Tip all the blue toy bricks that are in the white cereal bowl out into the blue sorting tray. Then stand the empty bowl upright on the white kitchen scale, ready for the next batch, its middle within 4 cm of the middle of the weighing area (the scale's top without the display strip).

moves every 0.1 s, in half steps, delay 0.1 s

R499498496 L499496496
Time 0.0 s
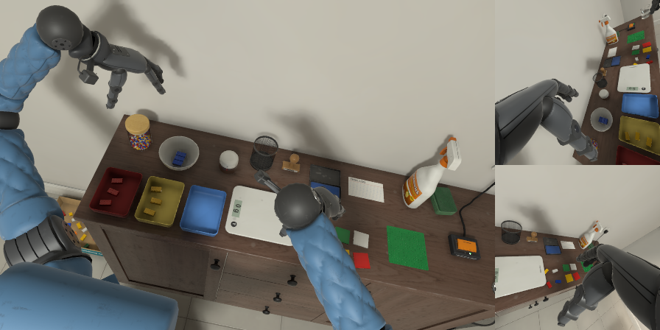C556 R558668333500600500581500558096t517487622i529606624m506607625r482607621e564632245 L459651396500600500419500442096t517513622i529394623m506393625r482393621e387658376

R499492496 L499492496
R497480497e496486501 L497480495e495480495
R497464495e491470498 L497466495e490462492
R497450495502500500500e487460497 L497452495502500500500e485444489
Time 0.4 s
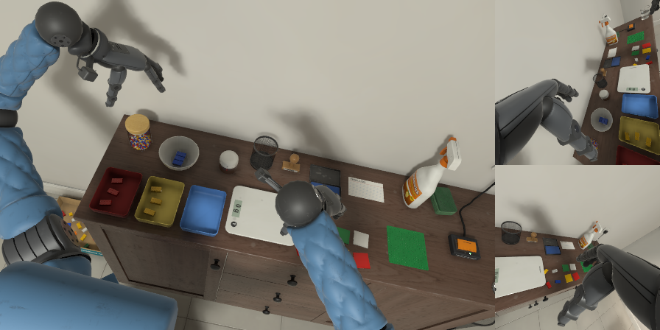C556 R558665333500600499581500558096t517487622i529606624m506607625r482607621e564631245 L459648396500600500419500442096t517513622i529394623m506393625r482393621e386657376

R499446494e485460499 L497444495e484432485
R499450496e486462501 L499448496e484436485
R500462498e490466502 L502460498e487448488
R500460498e490464500 L500460498e488448490
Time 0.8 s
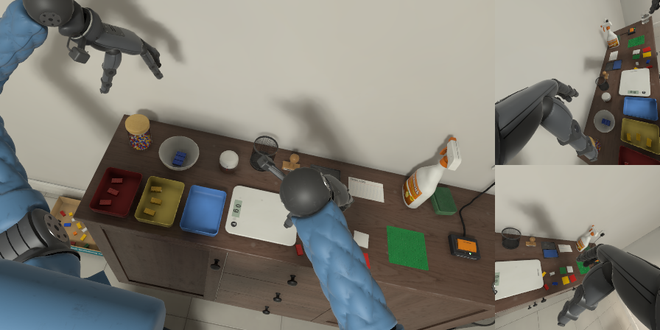C556 R557654333500600500581500558096t517487622i529606624m506607625r482607621e561622244 L459638395500600500419500442096t517513622i529394623m506393625r482393621e383643373

R499454496e488460501 L500454498e487442488
R499456496e490462500 L499456496e489444488
R501460496e490464502 L501460496e489446488
R502462498e490464502 L502462498e490448490
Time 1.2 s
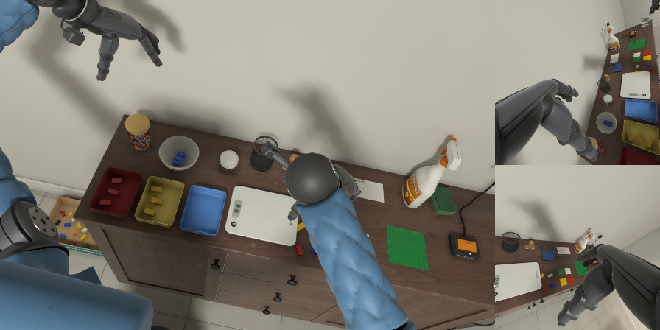C556 R557645333500600500581500558096t517487622i529606624m506607625r482607621e559613243 L459629396500600500418500442096t517513622i529394623m506393625r482393621e381631370

R502462498e490464502 L502458498e491444488
R500464498e492468502 L500462498e492448490
R500476498500500500500e497472503 L499474496e492462493
R502490498 L501488496e493480497
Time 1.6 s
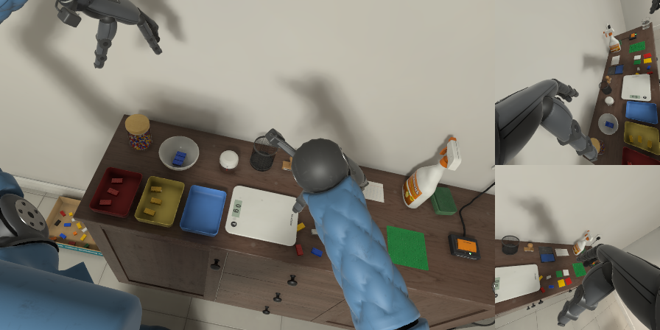C556 R557638333500600500581500558096t517487622i529606624m506607625r482607621e557605243 L459621396500600500419500442096t517513622i529394623m506393625r482393621e378620368

L502498498
hold
hold
L497494495500500500500
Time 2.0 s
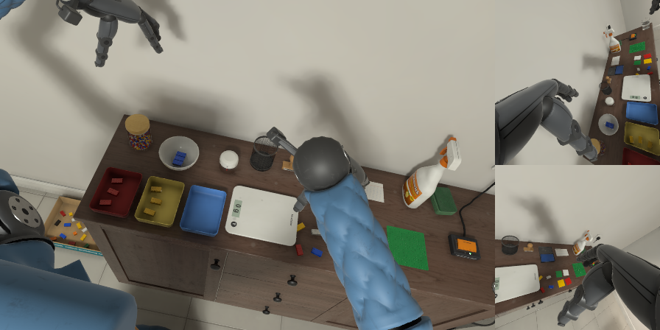C556 R558638333500600500581500558096t517487622i529606623m506607625r482607621e557603243 L459621396500600500418500442096t517513622i529394623m506393625r482393621e378617367

L497502495t500497501i500503501m500503500r500503500
L498530500502500498500t500492502i499508501m500509500r501509500
L499558504505502493500t500489501i499511501m500512500r501512500
L503574505506502490500t500489501i499512500m500512500r501512500e555658545
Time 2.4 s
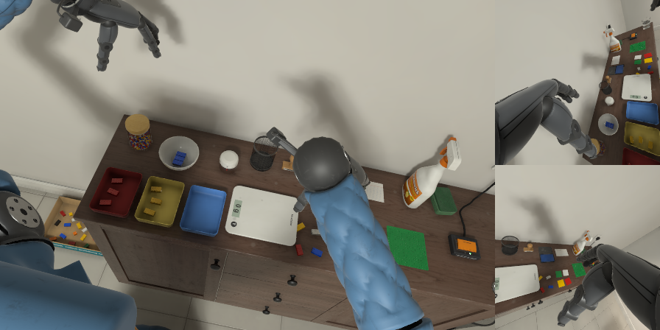C556 R558638333500600500581500558096t517487622i529606624m506607625r482607621e557603243 L459626396501600501419502442092t517508623i528400625m506399625r483399621e378622369

L504582507505502493500t500488500i499511500m500512500r501512500e548650522
L497590507505502493500t500489500i499512500m500512500r501512500e538640498
L497596507508502490500t500489500i499512500m500512500r501512500e521632475
L500602508508502490500t500499500i500501500m500501500r500505500e505622456
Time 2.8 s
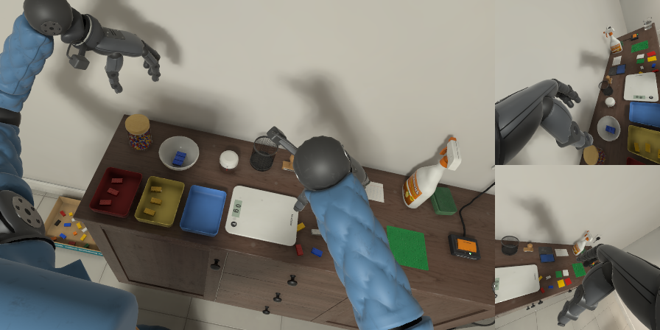C556 R558638333500600500581500558096t517487622i529606623m506607625r482607621e557603243 L460645399509599505418510444063t517494624i527415625m506414625r484414621e389656375

L500604508508502490500t500486499i500506499m500503499r500505500e502618442
L500604508508502488500t500498500i500503500m500504500
L502604510510502488500t500497500m500505500
L502604510510504488500t500492499i500506500m500504500
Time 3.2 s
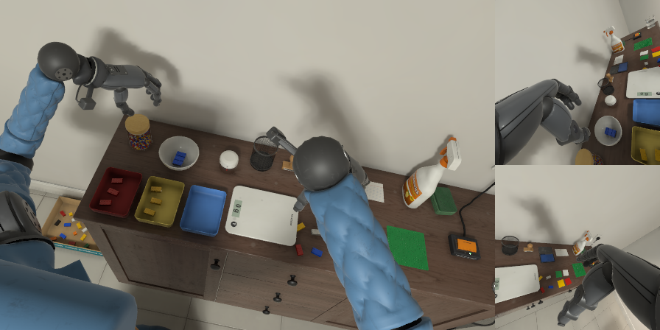C556 R558638333500600500581500558096t517487622i529606624m506607625r482607621e557603243 L460668402518598510419521446049t517485624i526421624m506419624r484420621e390683362

L502604508509504486500t499500500i500501500m500501500
L502604508511502483500t500501500i500499500
L504604507511502483500t500504500
L504604507511504483500
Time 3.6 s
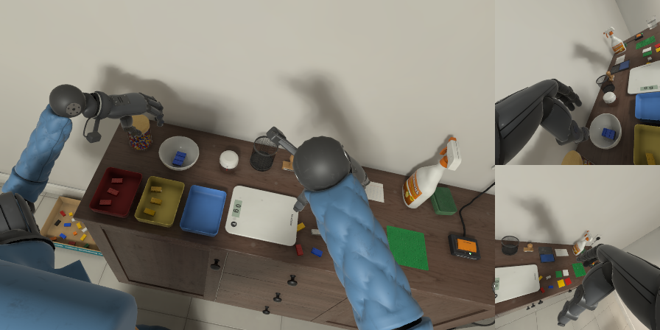C556 R558638333500600500581500558096t517487622i529606623m506607625r482607621e557603243 L461692405529594517421534450047t517485624i526422625m506421624r485421621e391701342

L504604507513504483500
L505596505513502483500
L507580505510502488500e524524450
L507558503507502492500
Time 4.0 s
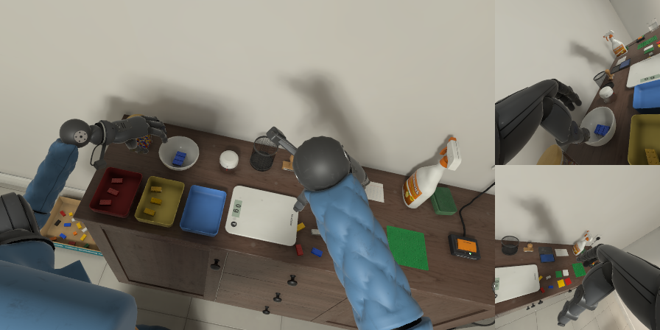C556 R558638333500600500581500558096t517487622i529606623m506607625r482607621e557603243 L463714407541588524425547455048t517486623i526421625m506421624r485421621e394710324

L504526499
hold
hold
L498496498
L500498498t500498500i500502500m500501500r500502500
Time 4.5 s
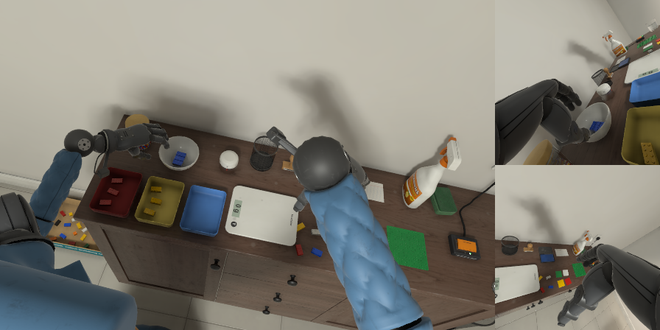C556 R558638333500600500581500558096t517487622i529606623m506607625r482607621e557603243 L463720407543587525425550456048t517486623i526421625m506421624r485421621e396712319

L500520500t500495500i500505500m500505500r500505500
L503546503t500495500
L508560507t500495500i500505500m500505500r500505500
L512560508t500496500i500505500m500505500r500505500
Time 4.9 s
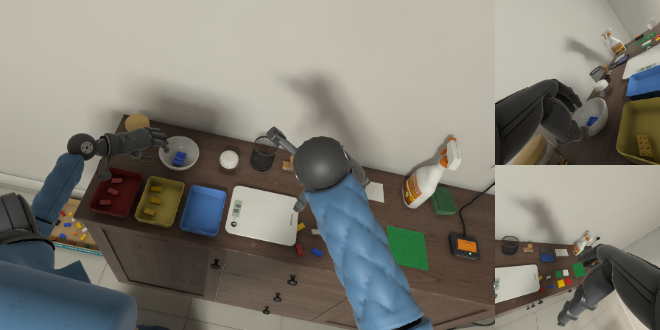C556 R558638333500600500581500558096t517487622i529606623m506607625r482607621e557603243 L464727408543587525425550456040t517482623i526426625m506426624r485425621e397713319

L513554505t500496500i500505500m500505500r500505500
L513544505t500497500i500505500m500505500r500505500
L509532504t500496500i500505500m500505500r500505500
L507526503t500496500i500505500m500505500r500505500
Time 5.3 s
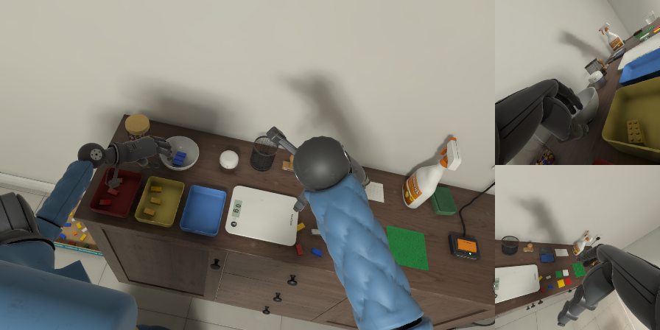C556 R558638333500600500581500558096t517487622i529606623m506607625r482607621e557603243 L467738410543587525425550456030t517477623i525432625m506431624r485431621e400714319

L504514501t500496500i500505500m500505500r500505500
Lt500496500i500505500m500505500r500505500
Lt500496500i500505500m500505500r500505500
Lt500496500i499505500m500505500r500505500
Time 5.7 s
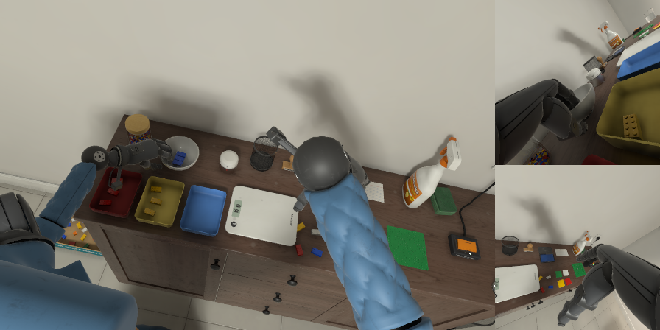C556 R558638333500600500581500558096t517487622i529606623m506607625r482607621e557603243 L468741411543587525425550456019t517473624i525438625m506437624r486437621e402714319

Lt500496500i499505500m500505500r500500499
Lt500495500i499506500m500505500r500499499
Lt500495500i499506500m500505500
Lt500495500i499506500m500505500
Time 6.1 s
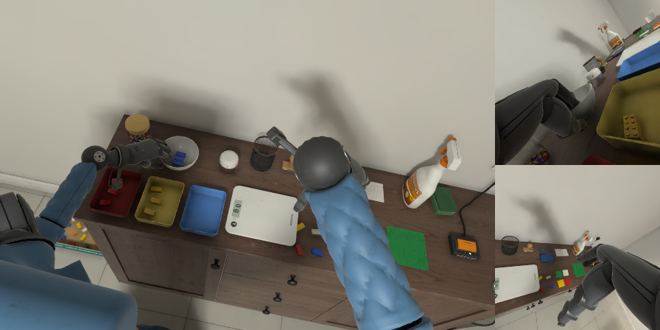C556 R558638333500600500581500558096t517487622i529606623m506607625r482607621e557603243 L468741411543587525425550456008t517468624i524444625m506443625r486437621e402714319

Lt500495500i500501499m500505500
Lt500496499i500505498m500501499
Lt502481493i499513495m500505497r500502500
Lt504468484i498521490m500509494r500504499
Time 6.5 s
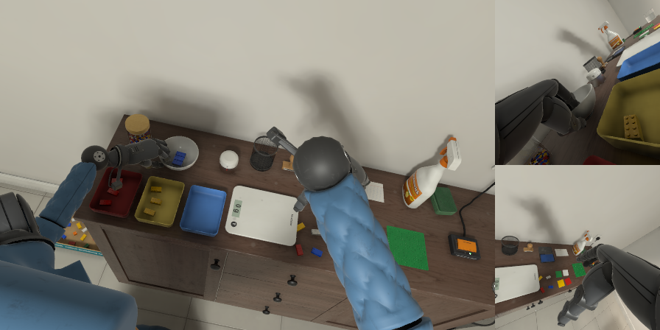C556 R558638333500600500581500558096t517487622i529606623m506607625r482607621e557603243 L468741411543587525425550456003t517465624i524445625m506446625r486437621e402714319

Lt506463480i498525488m500512494r500505499
Li498525487
L499498496500500500500i498525487m500512494r500504499
L497496497502500498500r500505499
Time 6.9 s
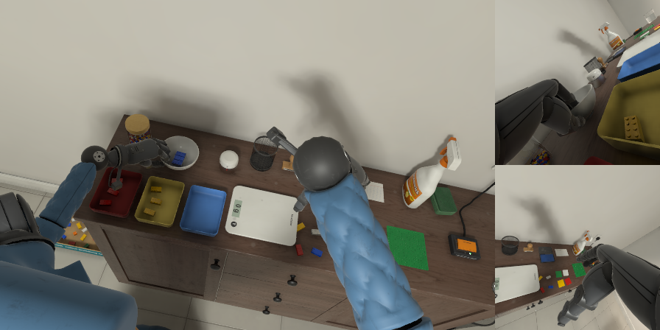C556 R558638333500600500581500558096t517487622i529606623m506607625r482607621e557603243 L468741411544586526426551457000t517462623i524446625m506446624r486439621e402714319

L497492497503500493500
L495486495504500491500
L495478495508498488500
L495468495511498483500r500506498
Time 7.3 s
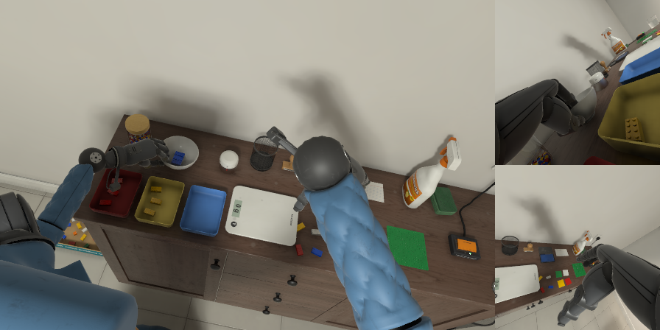C556 R558638333500600500581500558096t517487622i529606623m506607625r482607621e557603243 L467739411549582528429557458000t517461622i524447625m506447624r486440621e402715318

L495460495512500481500e488498492
L492454493510500481500e484496493
L492448493508500488500
L494448493
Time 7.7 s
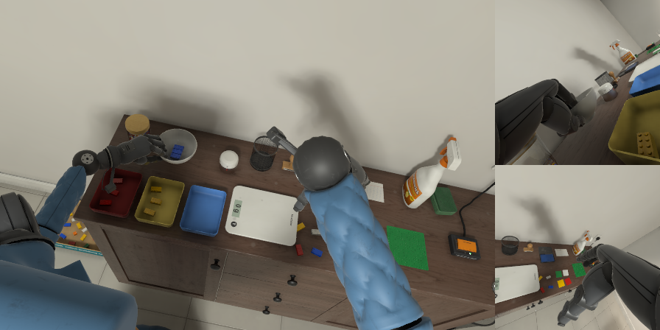C556 R558638333500600500581500558096t517487622i529606623m506607625r482607621e557603243 L466731410559573534437568462000t517461622i524447625m506448624r486441621e400714315

L495464495
L497484497
hold
hold
L500494498502500498500
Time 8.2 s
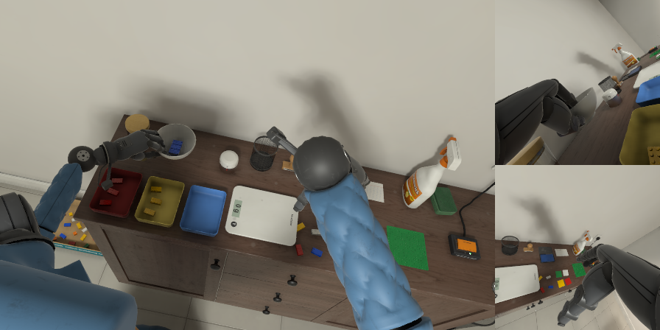C556 R558638333500600500581500558096t517487622i529606623m506607625r482607621e557603243 L466725410559573535438569463000t517461622i524447625m506448624r486441621e398714314

hold
L498492500505506505500
L499490504507512513500
L499486506510516518500
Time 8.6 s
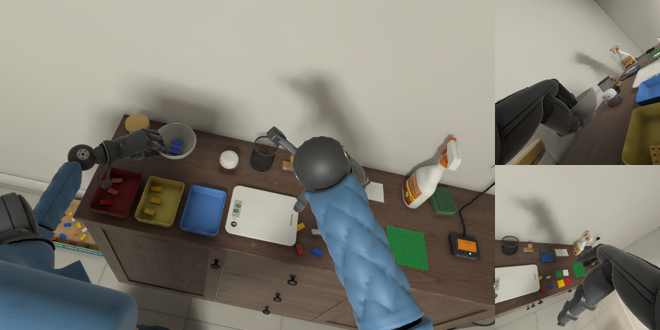C556 R558638333500600500581500558096t517487622i529606623m506607625r482607621e557603243 L466725410558573535435568466000t517461622i524447625m506448624r486441621e398714315

L501482504513520522500
L504480501516522525500
L508482498518522525500
L509482496519522522500
